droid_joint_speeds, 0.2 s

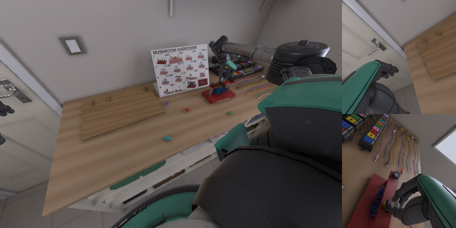R joints 100 75 -109 60 -118 87 -79, 403 -713 153, 1 1 -100, -39 -92 -1, 7, tips 15 35 125, 23 58 125, 6 55 125, -10 43 56, -22 42 50. L joints 54 41 -30 118 45 -105 42, 487 189 280, 0 0 -100, -100 0 0, 96, tips 15 12 123, 21 -106 124, 4 -106 125, -13 -107 122, -28 -104 102. Torso joints 349. Base. Head -37 46. Camera 79 -49 526, 53 -42 -74, -60 -80 2

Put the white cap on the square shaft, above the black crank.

[-0.01, -0.01, 0.00, -0.02, 0.01, -0.01, -0.01, 1.00, 0.000, 0.000, 0.000, 0.002, 0.005, 0.002, 0.000, 0.000, 0.000, 0.000, 0.000, 0.000, 0.000, 0.000, 0.000, 0.00, -0.01, -0.01, -0.01, 0.00, 0.00, 0.00, 0.00, 0.000, 0.000, 0.000, 0.000, 0.000, 0.000, 0.000, 0.000, 0.000, 0.000, 0.000, 0.000, 0.000, 0.000, 0.000, 0.000, 0.000, 0.000, 0.00, 0.00, 0.00]
